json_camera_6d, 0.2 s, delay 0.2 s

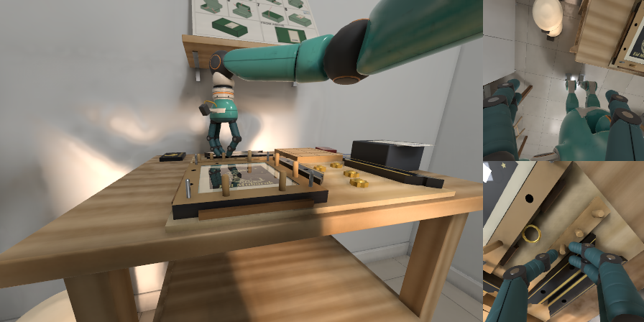R -52 -29 488, 0 98 22, -84 -12 53, 16, tips 0 -17 145, 12 16 147, -12 15 146. L -278 -160 50, 0 97 22, 93 -8 36, 126, tips 0 75 145, 12 -74 147, -12 -74 147. Base. Camera 925, 0 -97 -22
{"right": {"position": [-0.052, -0.029, 0.488], "rotation": [-0.547, 0.184, -0.816, -0.837, -0.122, 0.534], "gripper": 0.016, "thumb": [0.000, -0.017, 0.145], "index": [0.012, 0.016, 0.147], "middle": [-0.012, 0.015, 0.146]}, "left": {"position": [-0.278, -0.160, 0.050], "rotation": [-0.371, -0.208, 0.905, 0.929, -0.083, 0.361], "gripper": 0.126, "thumb": [0.000, 0.075, 0.145], "index": [0.012, -0.074, 0.147], "middle": [-0.012, -0.074, 0.147]}, "base": [0.000, 0.000, 0.000]}

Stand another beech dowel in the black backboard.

{"right": {"position": [-0.049, -0.028, 0.490], "rotation": [-0.548, 0.183, -0.816, -0.837, -0.122, 0.534], "gripper": 0.016, "thumb": [0.000, -0.017, 0.145], "index": [0.012, 0.017, 0.147], "middle": [-0.012, 0.015, 0.146]}, "left": {"position": [-0.278, -0.160, 0.050], "rotation": [-0.371, -0.208, 0.905, 0.929, -0.083, 0.361], "gripper": 0.126, "thumb": [0.000, 0.075, 0.145], "index": [0.012, -0.074, 0.147], "middle": [-0.012, -0.074, 0.147]}, "base": [0.000, 0.000, 0.000]}
